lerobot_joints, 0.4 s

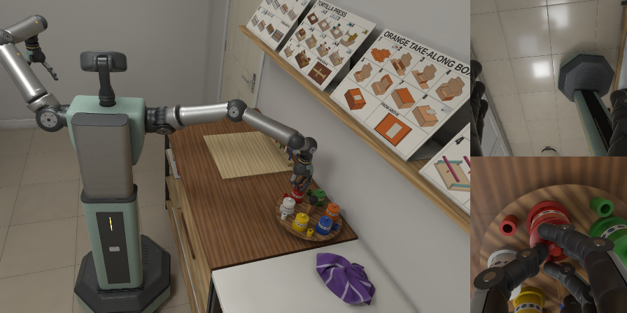R joints 33 121 -146 46 42 61 -173, -163 -866 121, 1 -7 -100, 10 -99 7, 12, tips 0 -8 144, 23 -1 144, 0 21 147, -23 0 145. L joints -18 147 21 87 -84 53 -159, 490 412 319, 0 0 -100, 0 -100 0, 126, tips 0 76 145, 23 -74 147, 0 -74 147, -23 -74 147. Torso joints 684. Base. Camera -1278 -278 1104, 79 -18 -58, -14 -98 12
{"right_j1.pos": 32.7, "right_j2.pos": 121.3, "right_j3.pos": -145.9, "right_j4.pos": 45.9, "right_j5.pos": 42.5, "right_j6.pos": 61.0, "right_j7.pos": -172.6, "right_grip.pos": 9, "right_thumb_x.pos": 0.0, "right_thumb_y.pos": -8.3, "right_thumb_z.pos": 144.4, "right_index_x.pos": 23.0, "right_index_y.pos": -1.2, "right_index_z.pos": 144.3, "right_middle_x.pos": 0.0, "right_middle_y.pos": 21.2, "right_middle_z.pos": 146.9, "right_ring_x.pos": -23.0, "right_ring_y.pos": -0.1, "right_ring_z.pos": 144.7, "left_j1.pos": -18.2, "left_j2.pos": 146.9, "left_j3.pos": 21.1, "left_j4.pos": 87.3, "left_j5.pos": -83.6, "left_j6.pos": 53.2, "left_j7.pos": -158.8, "left_grip.pos": 100, "left_thumb_x.pos": 0.0, "left_thumb_y.pos": 75.7, "left_thumb_z.pos": 144.9, "left_index_x.pos": 23.0, "left_index_y.pos": -74.1, "left_index_z.pos": 146.5, "left_middle_x.pos": 0.0, "left_middle_y.pos": -74.1, "left_middle_z.pos": 146.5, "left_ring_x.pos": -23.0, "left_ring_y.pos": -74.1, "left_ring_z.pos": 146.5, "t1.pos": 684.0, "forward.pos": 0.0, "left.pos": 0.0, "turn_left.pos": 0.0}

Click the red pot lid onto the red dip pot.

{"right_j1.pos": 32.5, "right_j2.pos": 120.7, "right_j3.pos": -146.4, "right_j4.pos": 46.5, "right_j5.pos": 42.4, "right_j6.pos": 59.8, "right_j7.pos": -172.7, "right_grip.pos": 0, "right_thumb_x.pos": 0.0, "right_thumb_y.pos": -1.8, "right_thumb_z.pos": 141.5, "right_index_x.pos": 23.0, "right_index_y.pos": -0.5, "right_index_z.pos": 144.7, "right_middle_x.pos": 0.0, "right_middle_y.pos": 11.3, "right_middle_z.pos": 143.9, "right_ring_x.pos": -23.0, "right_ring_y.pos": -0.3, "right_ring_z.pos": 144.5, "left_j1.pos": -18.2, "left_j2.pos": 147.0, "left_j3.pos": 21.2, "left_j4.pos": 87.3, "left_j5.pos": -83.7, "left_j6.pos": 53.2, "left_j7.pos": -158.7, "left_grip.pos": 100, "left_thumb_x.pos": 0.0, "left_thumb_y.pos": 75.7, "left_thumb_z.pos": 144.9, "left_index_x.pos": 23.0, "left_index_y.pos": -74.1, "left_index_z.pos": 146.5, "left_middle_x.pos": 0.0, "left_middle_y.pos": -74.1, "left_middle_z.pos": 146.5, "left_ring_x.pos": -23.0, "left_ring_y.pos": -74.1, "left_ring_z.pos": 146.5, "t1.pos": 684.0, "forward.pos": 0.0, "left.pos": 0.0, "turn_left.pos": 0.0}
